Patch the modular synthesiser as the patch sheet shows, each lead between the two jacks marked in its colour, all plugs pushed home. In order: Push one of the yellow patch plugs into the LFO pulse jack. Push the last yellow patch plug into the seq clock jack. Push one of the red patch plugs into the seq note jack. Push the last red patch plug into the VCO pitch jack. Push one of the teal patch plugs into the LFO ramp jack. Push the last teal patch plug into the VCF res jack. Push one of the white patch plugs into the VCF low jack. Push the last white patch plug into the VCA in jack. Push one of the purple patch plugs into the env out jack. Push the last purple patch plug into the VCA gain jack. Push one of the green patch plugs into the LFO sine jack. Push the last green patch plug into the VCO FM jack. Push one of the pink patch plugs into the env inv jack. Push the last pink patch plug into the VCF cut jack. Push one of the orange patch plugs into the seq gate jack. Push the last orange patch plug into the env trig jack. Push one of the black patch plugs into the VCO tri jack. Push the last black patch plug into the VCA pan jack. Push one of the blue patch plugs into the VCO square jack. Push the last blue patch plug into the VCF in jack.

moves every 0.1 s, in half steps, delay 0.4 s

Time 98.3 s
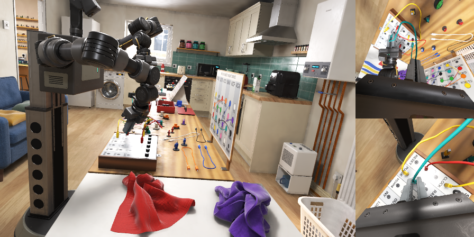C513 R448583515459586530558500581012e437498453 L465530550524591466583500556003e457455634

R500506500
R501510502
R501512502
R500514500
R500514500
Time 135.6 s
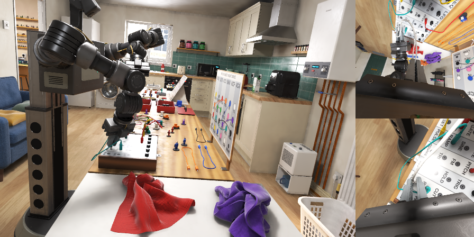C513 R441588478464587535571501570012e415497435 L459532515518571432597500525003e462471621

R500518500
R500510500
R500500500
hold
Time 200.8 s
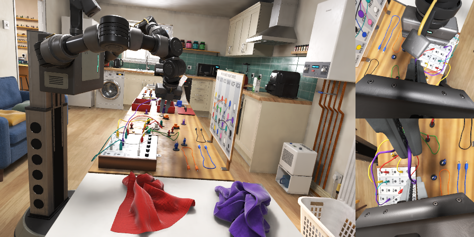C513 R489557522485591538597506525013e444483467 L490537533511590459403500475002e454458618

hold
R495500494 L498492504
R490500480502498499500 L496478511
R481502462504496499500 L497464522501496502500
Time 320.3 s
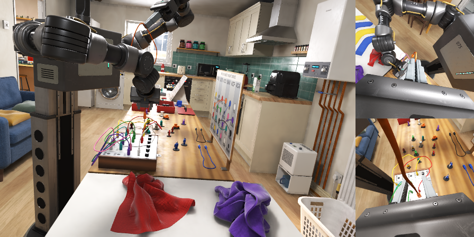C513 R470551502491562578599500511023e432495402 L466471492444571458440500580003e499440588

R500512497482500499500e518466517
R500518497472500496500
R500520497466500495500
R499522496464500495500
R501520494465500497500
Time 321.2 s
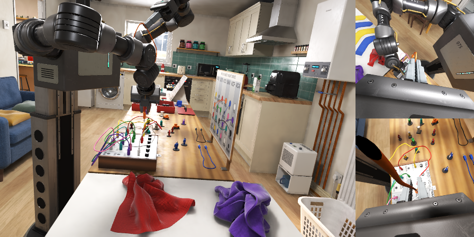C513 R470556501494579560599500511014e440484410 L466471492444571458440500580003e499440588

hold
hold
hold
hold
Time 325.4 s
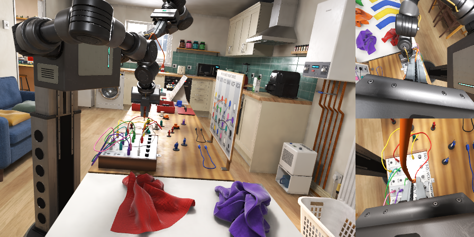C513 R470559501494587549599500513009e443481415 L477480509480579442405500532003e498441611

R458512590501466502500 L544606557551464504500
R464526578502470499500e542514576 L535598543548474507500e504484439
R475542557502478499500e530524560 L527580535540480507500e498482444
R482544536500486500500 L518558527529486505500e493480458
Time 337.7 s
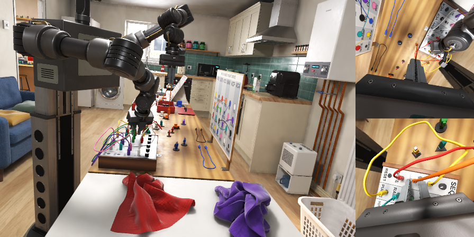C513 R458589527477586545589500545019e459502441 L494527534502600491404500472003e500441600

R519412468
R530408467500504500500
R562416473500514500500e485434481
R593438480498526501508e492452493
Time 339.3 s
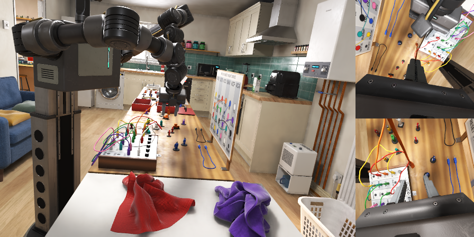C513 R496559516494587549599500512044e457481438 L494527534502600491404500472003e500442600

hold
R500500503500500500495
R498500514
R495500526500500500491
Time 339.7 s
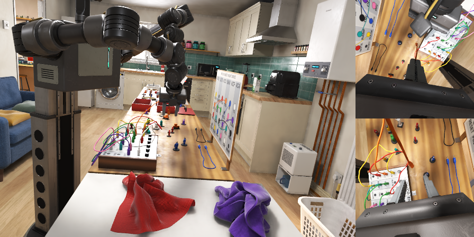C513 R496559516494587549599500512044e457481438 L494527534502600491404500472003e500442600

R495500539
R494500545500500500495
R493500540
R494500532
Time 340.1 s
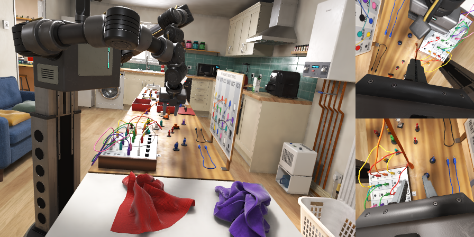C513 R496559518494587549599500512035e457481440 L494527534502600491404500472003e500442600

R498500517
hold
hold
R498500501500500500470
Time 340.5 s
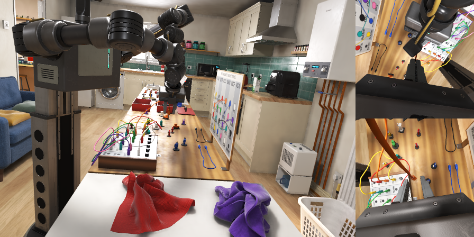C513 R495559525494587549599500512030e459482444 L494527534502600491404500472003e500442600

hold
hold
hold
hold
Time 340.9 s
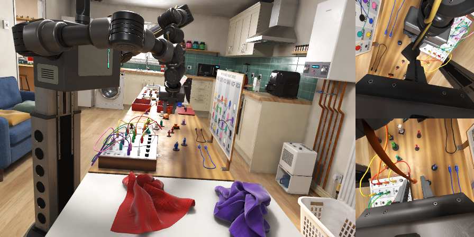C513 R495559526494587549599500511030e459482445 L494527534502600491404500472003e500442600

hold
hold
hold
hold
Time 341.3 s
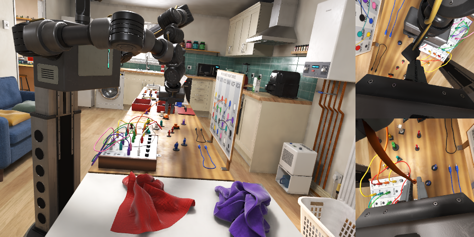C513 R495559526494587549599500511013e459482445 L494527534502600491404500472003e500442600

hold
L500500500500500500523
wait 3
R498500497502498499500 L500496500
R489500486502490499500 L498482501
R478500471501480502500 L498464504500498500500
R464502452501466502500 L500456513503486500500
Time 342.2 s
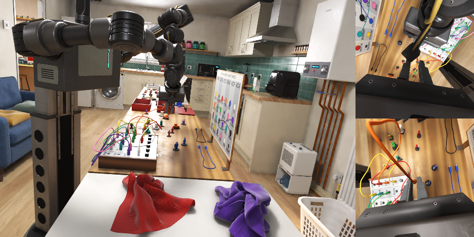C513 R495559526494587549599500511013e459482445 L494527534502600491404500472026e500442600

R450502438501454502500e487474472 L504466525504472502500e481478522
R438504422500442500500 L510506543505448504500e497500525
R431504409500434500500 L515546556505430504500e513524528
R429510406501430502500 L517576565506418505500e526544528
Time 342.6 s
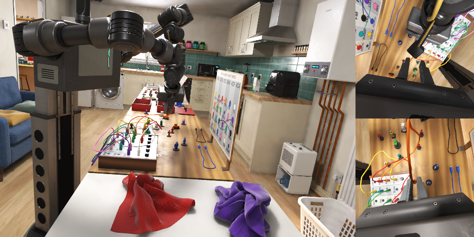C513 R492559523490587549598500520013e458481442 L494523534502600491404500471026e498439602

R435514408501432504500 L518580567508414507500
R448528424500444503500 L515580566506412508500
R459540443498460501500 L514578565506412508500
R473540465500474500500 L513578563503414508500
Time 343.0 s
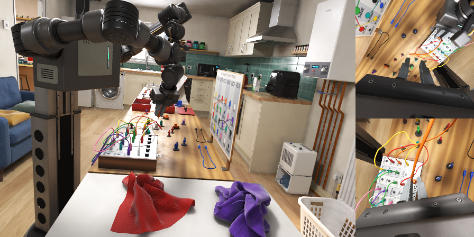C513 R480560508472586542583499556013e455474437 L496525543503600496421500439026e499442607

R483532478500484500500 L514580565503414508500e514562555
R492518489500492500500 L516580564502414509500e508562564
L514578562499414508500e501564564
L514578562499412508500
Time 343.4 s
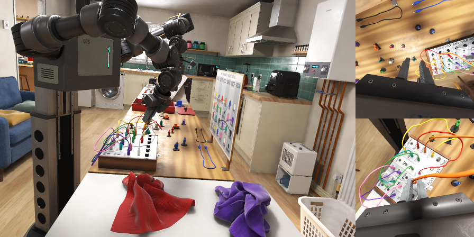C513 R471566494459586531560500580012e455473437 L498541555498600500468500405026e504454615

L516578561496414508500
L529576558496414508500
L545574556495414506500
L569570551495414506500
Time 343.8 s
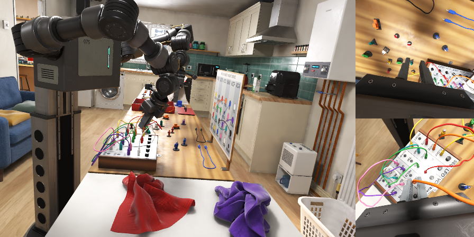C513 R469569492457586529555500583012e455474437 L501556568493600498525500403026e505466628

L588564546494418505500
L604558541492424503500
L607550535493432500500
L597542529494442499500
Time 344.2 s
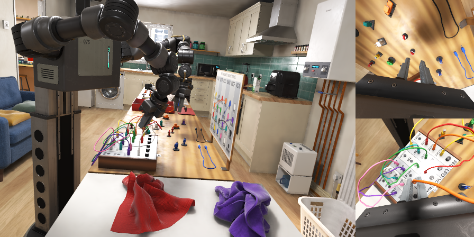C513 R469569492457586529556500583012e455474437 L508571579491599490574500432026e501480641

L583532523494452499500
L562524516497464500500
L544516509499476498500
L524508502499488498500
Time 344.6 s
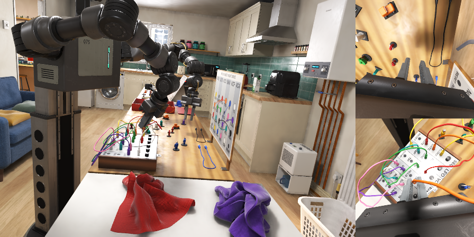C513 R469569492457586529556500583012e455474437 L527582587495598482597501476026e500488645

L510502500499494498500
hold
hold
hold
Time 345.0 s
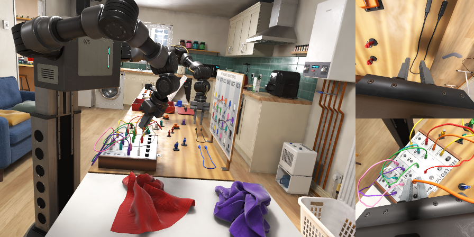C513 R469569492457586529556500583012e455474437 L538587590499598480600501498026e501491644

hold
hold
L499498498
hold
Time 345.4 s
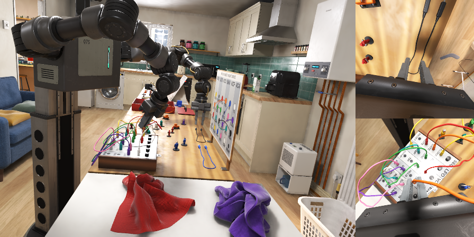C513 R469569492457586529556500583012e455474437 L539587590500598479600500500026e501491644

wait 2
R500516500
R500536500
R497554500
R497560500
R498554501
R498540501
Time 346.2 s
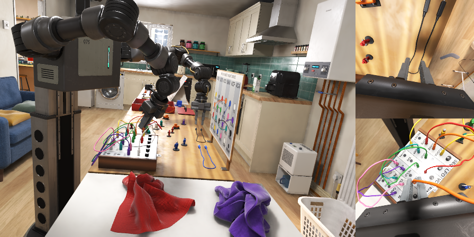C513 R469572492457586529555500583012e456476438 L539587590500598479600500500026e501491644

R500522500
R499510498
hold
hold
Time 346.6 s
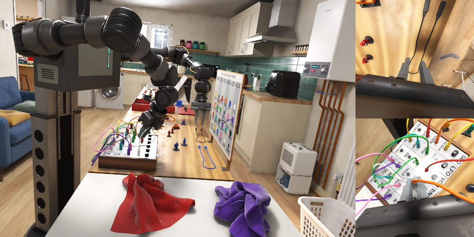C513 R469582492457585529555500583012e457483439 L539587590500598479600500500026e501491644

R500500500
hold
hold
R498504501
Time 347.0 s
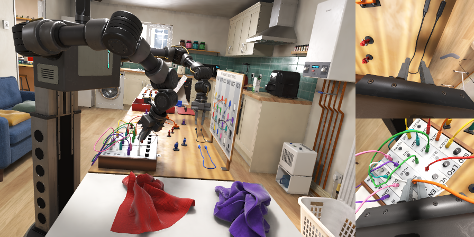C513 R469583492457586529556500583012e457484439 L539587590500598479600500500026e501491644

R498508501
R498510501
R500510500
R500512500
R499516498 L499502498500500500492
R499516498 L499514498
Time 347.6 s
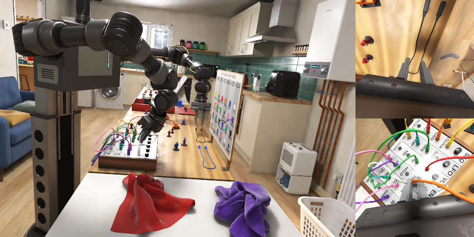C513 R469585492457586529556500583012e458485439 L539587590500598479600500500026e501491644

R498518501 L498530497
R498522501 L496544495
R498524501 L498552494
R498526501 L500550493
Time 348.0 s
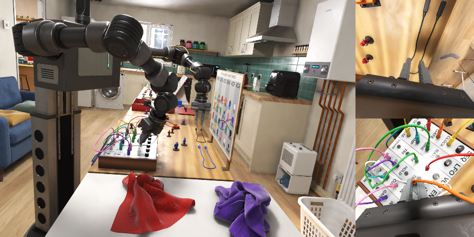C513 R469587492457586529555500583012e458487440 L539588590500598479600500500018e501491644

R498524501 L500544493
L501536492
L502530493
R497510500 L502520496
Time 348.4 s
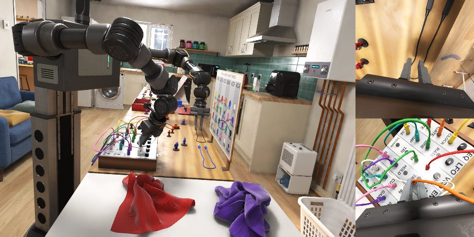C513 R469589492457585529555500583013e458489440 L538597589500598479600500500018e503496641

R497502500
R498500501e500492500 L502502499
hold
R498500501
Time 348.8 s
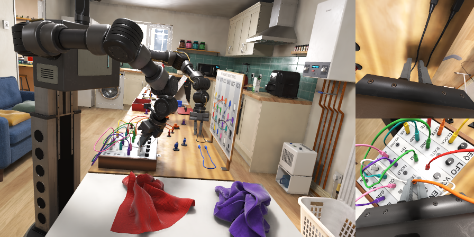C513 R469589492457585529555500583012e458489440 L538602588500598479600500500018e504499639

L502502499500500500483
hold
hold
hold
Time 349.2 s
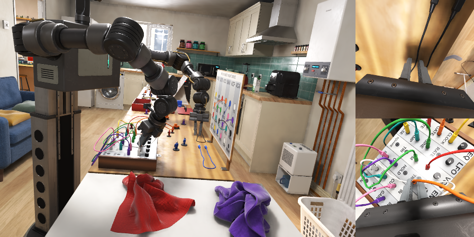C513 R469589492457586529556500583012e458488440 L538602588500598479600500500017e504499640

hold
hold
hold
hold
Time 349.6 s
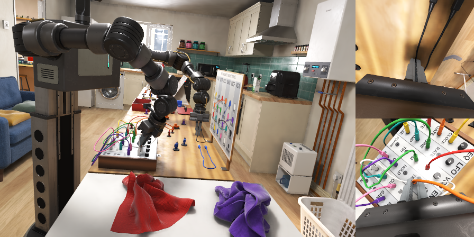C513 R469589492457586528556500583012e458488440 L538602587500598479600500500002e504499639

R498500501501500502510
R498500501501500502507
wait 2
R505492496 L497498500
R511478492 L497490500
R519460485 L500476500500502500500
